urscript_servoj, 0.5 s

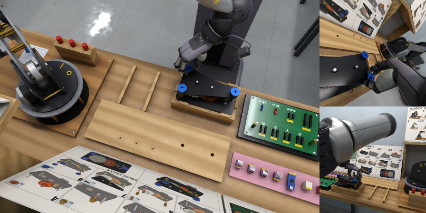R joints 107 24 61 118 -107 -95 148, 428 -60 97, 1 0 -100, 58 -81 0, 16, tips 12 26 104, 20 53 104, 4 56 105, -8 36 47. Torso joints 728. Base. Camera 809 -18 661, -39 -14 -91, -31 95 -2
servoj([1.8612, 0.4256, 1.0690, 2.0656, -1.8753, -1.6575, 2.5805])
rq_move(203)
set_thumb([0.012, 0.026, 0.104])
set_index([0.020, 0.053, 0.104])
set_middle([0.004, 0.056, 0.105])
set_ring([-0.008, 0.036, 0.047])
set_torso([0.728])
set_base([0.000, 0.000, 0.0000])

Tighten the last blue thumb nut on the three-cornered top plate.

servoj([1.8617, 0.4257, 1.0710, 2.0662, -1.8694, -1.6626, 2.5888])
rq_move(182)
set_thumb([0.011, 0.021, 0.104])
set_index([0.021, 0.057, 0.105])
set_middle([0.004, 0.060, 0.106])
set_ring([-0.008, 0.035, 0.047])
